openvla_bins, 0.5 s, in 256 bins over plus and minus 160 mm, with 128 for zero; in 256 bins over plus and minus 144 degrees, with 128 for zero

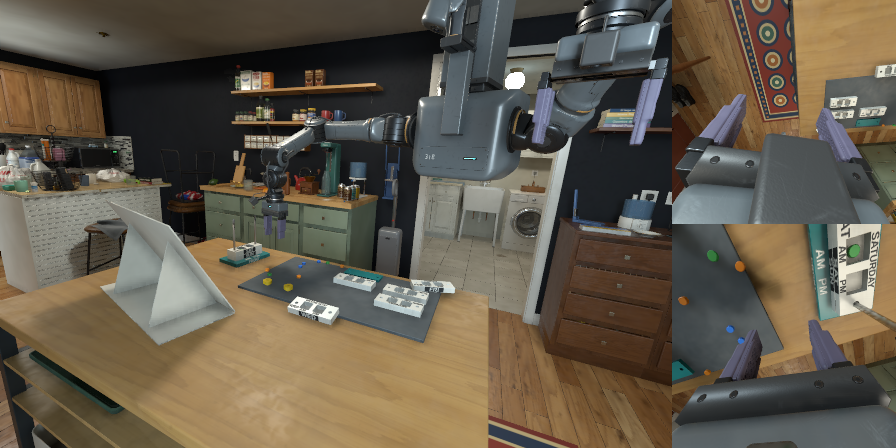R -234 36 1164, -5 97 23, -80 -18 58, 62. L 337 -120 415, -5 97 23, -73 -19 66, 94. Base. Camera 432, 5 -97 -23

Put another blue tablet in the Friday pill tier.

202 178 125 128 132 129 167 128 128 128 128 128 128 255 128 128 128
